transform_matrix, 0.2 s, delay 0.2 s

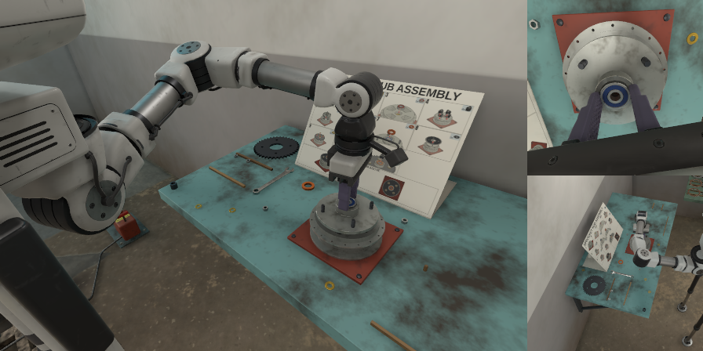R 568 -340 110, 0 1 -100, -99 11 0, 35. Base. Camera 75 -438 500, 71 44 -55, 47 -88 -9
matrix: -0.109 -0.994 0.004 0.568 -0.994 0.109 0.005 -0.340 -0.006 -0.004 -1.000 0.110; gripper: 0.035
base: 0.000 0.000 0.000

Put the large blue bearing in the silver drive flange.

matrix: -0.109 -0.994 0.004 0.568 -0.994 0.109 0.005 -0.340 -0.005 -0.004 -1.000 0.109; gripper: 0.050
